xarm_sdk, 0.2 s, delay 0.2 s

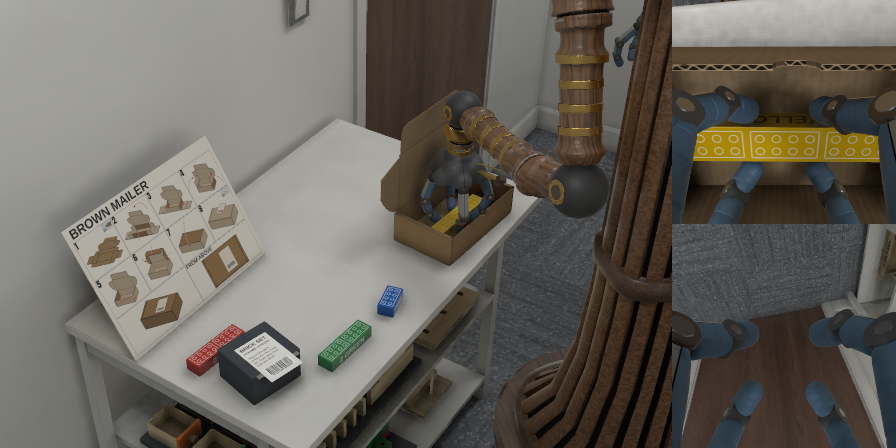R 632 -249 164, 21 27 -94, 18 93 31, 66, tips 0 -43 179, 43 0 179, 0 43 179, -42 0 179. L 287 353 30, 0 0 -100, -99 13 0, 66, tips 0 43 179, 42 0 179, 0 -43 179, -43 0 179. Base. Camera -1512 1039 1445, 78 -17 -60, -22 -97 -1
right.set_servo_cartesian([631.8, -248.7, 164.1, 161.5, 8.6, 166.3])
right.set_gripper_position(289)
right.move_thumb(0.0, -42.9, 179.2)
right.move_index(42.8, -0.2, 178.8)
right.move_middle(-0.2, 43.1, 178.7)
right.move_ring(-42.2, -0.3, 179.0)
left.set_servo_cartesian([287.0, 352.9, 30.3, 179.8, 0.0, -97.4])
left.set_gripper_position(288)
left.move_thumb(0.0, 43.1, 178.7)
left.move_index(42.5, -0.2, 179.0)
left.move_middle(-0.5, -42.7, 179.1)
left.move_ring(-43.0, -0.3, 179.2)
base.move(0.0, 0.0, 0.0)

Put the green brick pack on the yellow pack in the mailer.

right.set_servo_cartesian([631.9, -248.9, 164.0, 161.6, 8.6, 166.3])
right.move_index(42.4, -0.3, 178.9)
right.move_middle(-0.2, 42.5, 178.7)
right.move_ring(-42.3, -0.3, 179.0)
left.set_servo_cartesian([272.3, 352.6, 98.6, 179.8, 0.0, -97.4])
left.set_gripper_position(295)
left.move_thumb(0.0, 43.8, 179.5)
left.move_index(43.4, -0.2, 179.0)
left.move_middle(-0.5, -43.7, 179.1)
left.move_ring(-44.0, -0.3, 179.2)
base.move(0.1, 0.0, 0.0)
